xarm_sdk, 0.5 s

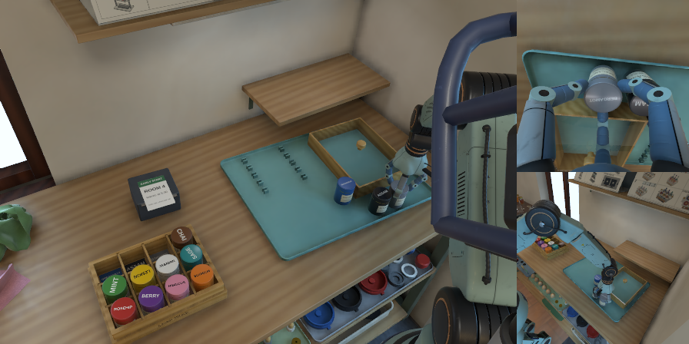R 352 -430 71, 0 0 -100, 61 79 0, 46, tips 0 -31 146, 27 16 146, -27 15 146. Base. Camera 15 490 974, 50 -50 -71, -66 -75 5
arm.set_servo_cartesian([352.1, -430.1, 71.3, 180.0, 0.2, 142.6])
arm.set_gripper_position(277)
arm.move_thumb(0.0, -31.2, 145.7)
arm.move_index(26.7, 16.1, 145.9)
arm.move_middle(-27.0, 15.5, 145.8)
base.move(0.0, 0.0, 0.0)

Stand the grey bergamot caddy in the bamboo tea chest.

arm.set_servo_cartesian([352.2, -430.2, 95.6, 180.0, 0.2, 142.6])
arm.set_gripper_position(187)
arm.move_thumb(0.0, -2.7, 132.1)
arm.move_index(-9.3, -5.9, 122.9)
arm.move_middle(9.0, -5.2, 123.1)
